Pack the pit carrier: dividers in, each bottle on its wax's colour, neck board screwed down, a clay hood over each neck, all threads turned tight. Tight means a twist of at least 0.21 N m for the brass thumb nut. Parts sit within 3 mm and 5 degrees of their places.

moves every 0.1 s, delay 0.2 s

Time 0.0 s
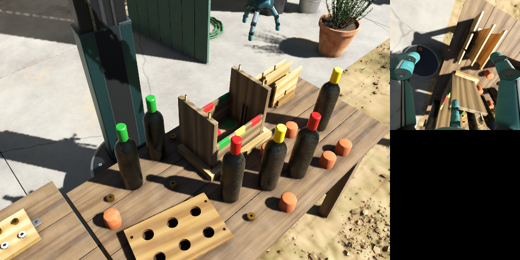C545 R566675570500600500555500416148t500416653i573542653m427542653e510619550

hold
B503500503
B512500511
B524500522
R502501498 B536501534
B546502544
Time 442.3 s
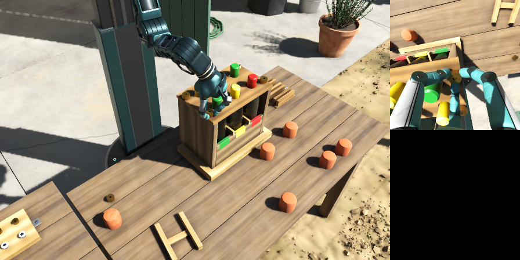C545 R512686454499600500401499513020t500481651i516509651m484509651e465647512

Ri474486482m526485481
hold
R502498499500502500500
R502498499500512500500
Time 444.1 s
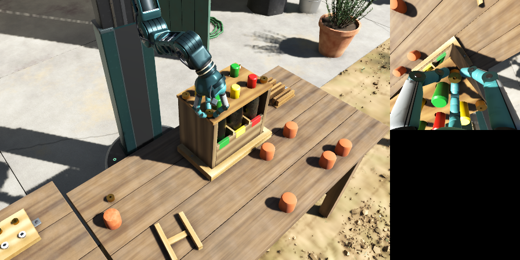C545 R513686454500600500409500542026t500478651i518510651m481511652e465648516

R500500499500450500500i498499500
R501501499500450500500t500500501i503502501m500500501
R500500500500463500500t500501500i498499500m503498500
R500500500500478500500t500511496i486492493m515491493
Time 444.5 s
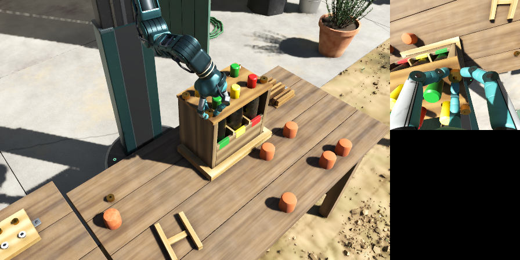C545 R513686454500600500401500487025t500478651i518510651m482510651e467644508

R500500500500491500500t500520490i475485484m526485483
R500500499500501500500t500521488i472484481m528484479
R500500499500518500500t500519489m527484480
R500499499500534500500i474485482m527485481
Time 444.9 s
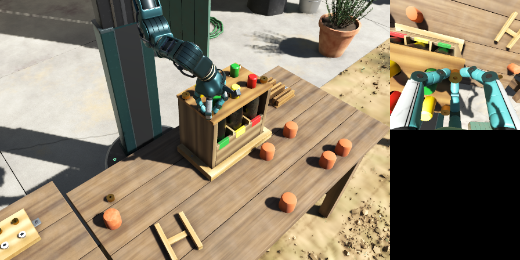C545 R513686454500600500409500460021t500482650i517510651m484509651e468642505

R500499499500543500500
R500499499500543500500m525485482
R499499498499529499500m525486483
R499499499
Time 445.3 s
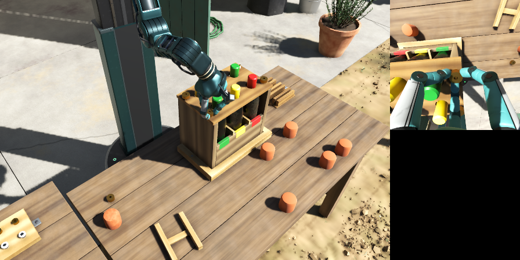C545 R513686455500600500400500505020t500483650i518510651m485509650e466647512

R499499501500503500500
hold
R500499501500503500500m528484481
R499499501500513500500
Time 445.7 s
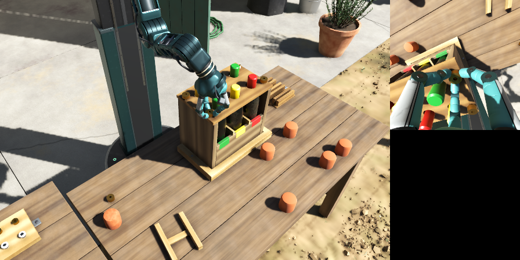C545 R513686454500600500402500522020t500483650i516509650m483510651e465647513

R499499501500522500500
R500499501500517500500
R501499501499508500500
Ri476487484m526486482
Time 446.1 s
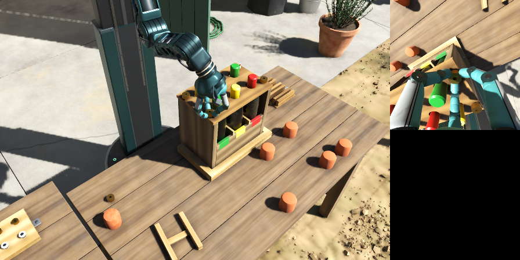C545 R512686454500600501408500539020t500481650i515509650m484509651e465648516

hold
Rt500516492i481490489m519489488
Rt500506498i493496497m507496497
Rt500499500i501500500m499500500
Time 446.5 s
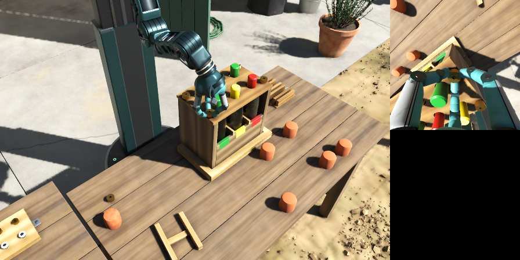C545 R512686454500600500409500542020t500480651i515509650m485509651e465649516

Rt500499500
Rt500499499i501500499m499500499
hold
hold
R501496500500497500500t500501500
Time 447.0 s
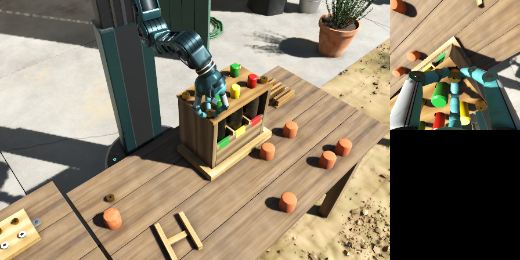C545 R512686454500600500410500543025t500478650i518510650m482510651e465649516

R500492500500494500500i498499500m502499500
R500486499500491500500
R500482499500489500500m502499499
R500477500500488500500t500499501i502501501m498501501
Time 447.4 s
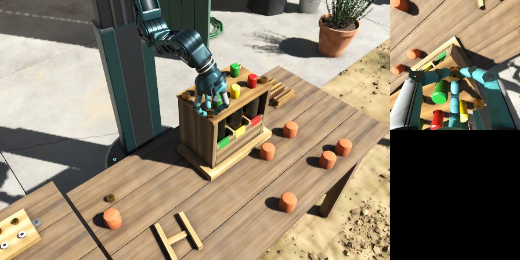C545 R513682454500600500407500536023t500479650i517510650m483510651e465648515

R499476501501489500500t500495502i506503502m494503501
R500478500501491500500t500492502i509505502m491505502
R500484500500494500500t500492501
R500491500i505503501m495503501
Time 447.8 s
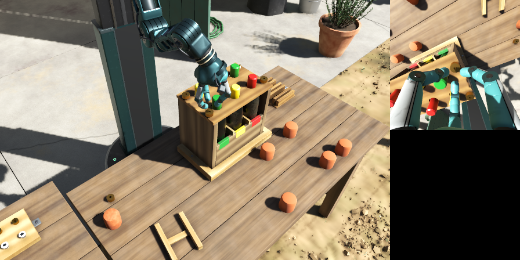C545 R513673454500600500402500520032t500475652i521512652m479512652e467645510

hold
hold
hold
hold
hold
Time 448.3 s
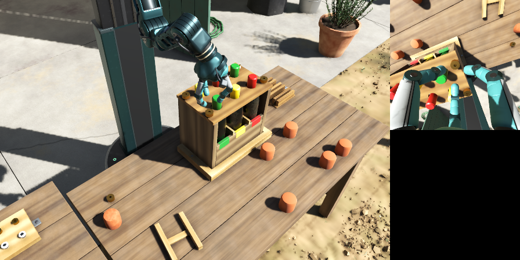C545 R513671454500600500402500518043t500470652i526515653m474515653e468644509

B504500493
B510500481
B518499467
R500502496 B524499454
B530499444
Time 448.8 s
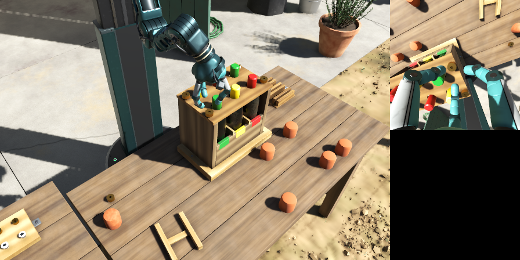C545 R509670448500600499403500523043t500470652i526515653m474515653e467644504

R499501497 B535498435
B539497428
B541497424
B541497424
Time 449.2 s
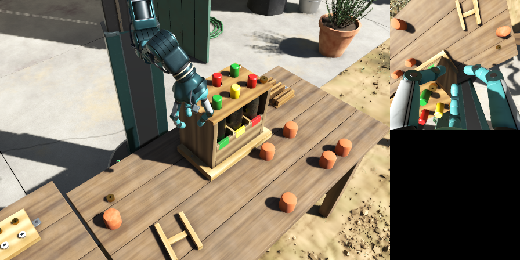C545 R491671423500600499409500541043t500470652i526515653m474515653e460644486

R499500499 B541497425
B540497427
B536498433
B531498442
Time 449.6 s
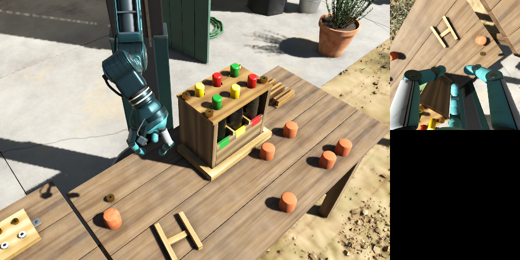C545 R465671398500600500420500560043t500470652i526515653m474515653e449644467

R500499502 B526498452
B520499463
R501499502 B513499477
R502499502 B506499490
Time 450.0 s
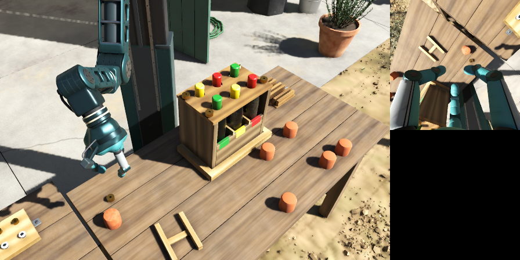C545 R444671385500600500430500571043t500470652i526515653m474515653e439644456

R503499502
hold
R501499501500499500500
hold
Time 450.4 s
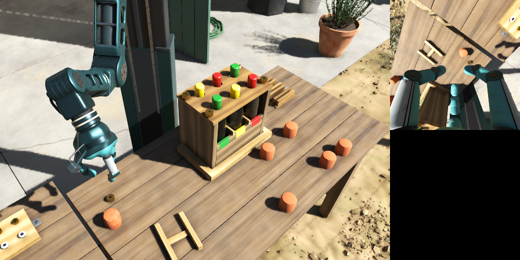C545 R443671384500600500431500573043t500470652i526515653m474515653e438644454

hold
R499501499
hold
hold
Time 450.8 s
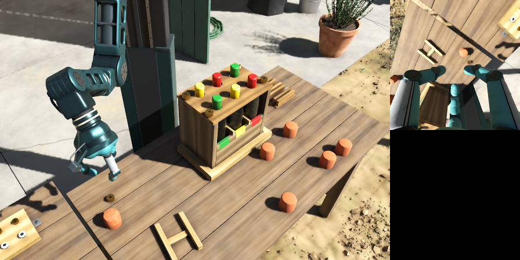C545 R443671384500600500431500572043t500470652i526515653m474515653e438644454

hold
R498509505
R495520510
R491533517500501500500
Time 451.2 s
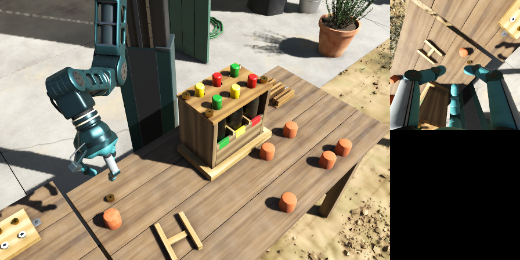C545 R442672384500600500431500572043t500470652i526515653m474515653e438645455

R488541521500501500500
R487548523
R487550523500501500500
R487551521
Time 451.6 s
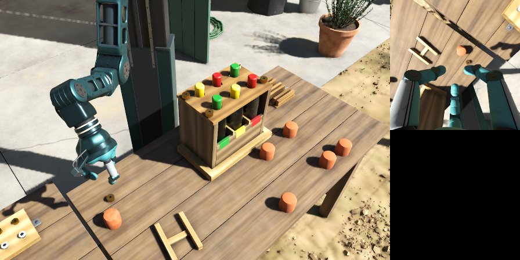C545 R438689393500600500431500573043t500470652i526515653m474515653e438651467

R487552520500501500500
R487552520500501500500
R486551522
R486549524500501500500
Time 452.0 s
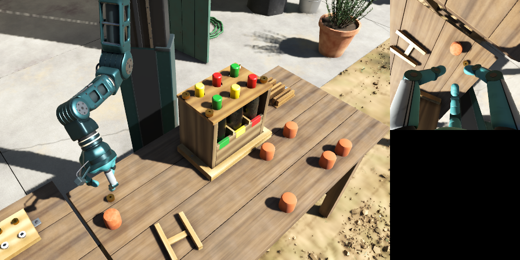C545 R432711401501600501432500574043t500470652i526515653m474515653e438654478

R487548526499502501500
R489547526
R490543524
R493533516500501500500
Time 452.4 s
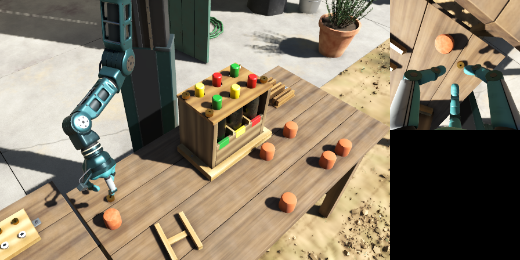C545 R427731412500600500434500575043t500470652i526515653m474515653e439656484

R497523508
R499512502
hold
hold
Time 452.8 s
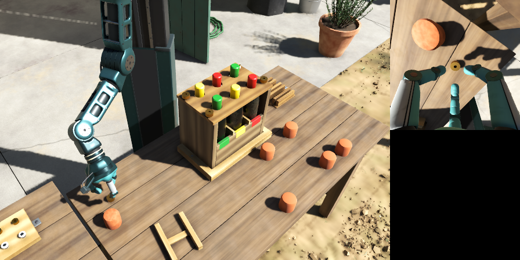C545 R425742417501600500435500576043t500470652i526515653m474515653e438656484

hold
R501507501
R500515500
R500522499
R500524499t500502501i497498500m503498500
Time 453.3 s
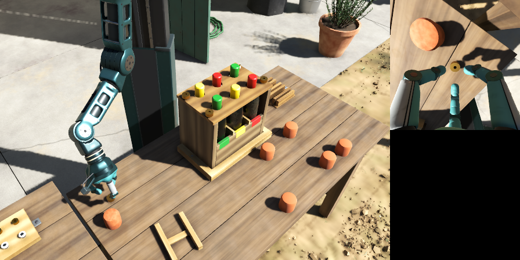C545 R425744417500600500434500576043t500470652i526515653m474515653e437655483

R500521500t500501500i497498499m503498499
R500515500t500508497i488493495m512493495
R500508500t500501500i499499500m501499500
Rt500506499i493496498m507496498
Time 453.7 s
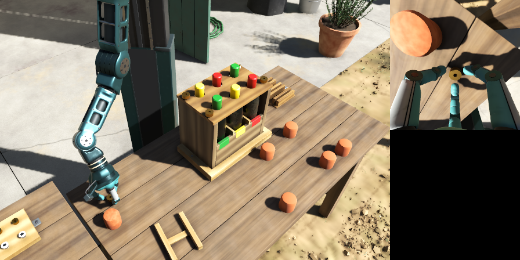C545 R425753417500600500434500575038t500471652i523513652m477513652e434653476

Rt500509497i490494496m510494496
Rt500514495i484491492m516491492
Rt500517492i479488487m522488487
R500499500t500519490i475485482m526485482
